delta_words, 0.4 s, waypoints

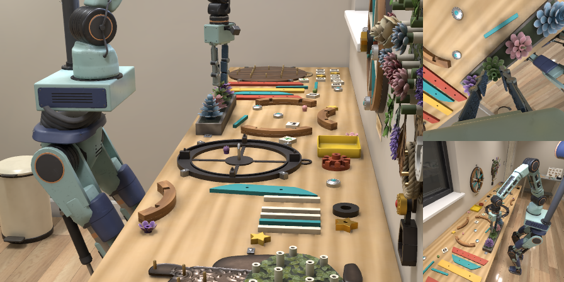R 18 441 2191, 0 100 0, -58 0 -81, 34. Base. Camera 1368, -1 29 96, 100 3 0

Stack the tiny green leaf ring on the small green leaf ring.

R down 9 close 2
